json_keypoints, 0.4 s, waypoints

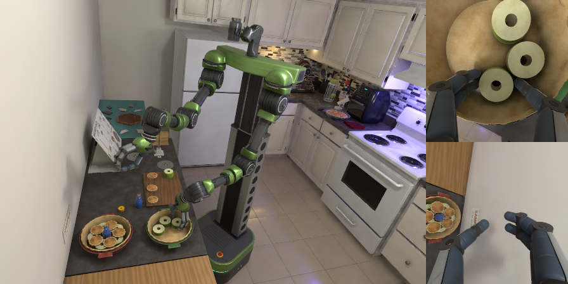R 865 50 1281, 88 1 -48, 48 -6 87, 26, tips 0 -22 145, 12 21 147, -12 21 146. L 624 141 890, 26 2 -97, -11 -99 -5, 60, tips 0 39 145, 12 -37 147, -12 -39 147. Camera 1327 875 1916, -68 -56 -47, -68 72 13
{"right": {"points": [759.4, 48.7, 1339.2, 853.4, 50.9, 1261.1, 875.7, 48.2, 1301.5], "thumb": [0.0, -22.5, 145.2], "index": [11.5, 21.0, 146.8], "middle": [-11.5, 20.8, 146.3]}, "left": {"points": [592.9, 139.0, 1006.2, 619.2, 101.5, 888.3, 627.9, 180.6, 892.0], "thumb": [0.0, 39.1, 145.4], "index": [11.5, -36.6, 146.6], "middle": [-11.5, -38.6, 146.7]}}

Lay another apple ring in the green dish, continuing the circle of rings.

{"right": {"points": [759.6, 48.7, 1339.1, 853.5, 50.9, 1260.8, 876.0, 48.2, 1301.7], "thumb": [0.0, -23.0, 145.3], "index": [11.5, 21.6, 146.6], "middle": [-11.5, 20.9, 146.2]}, "left": {"points": [577.7, 120.6, 1054.1, 608.6, 80.9, 937.1, 616.7, 165.9, 941.6], "thumb": [0.0, 42.2, 145.4], "index": [11.5, -40.7, 146.6], "middle": [-11.5, -41.5, 146.7]}}
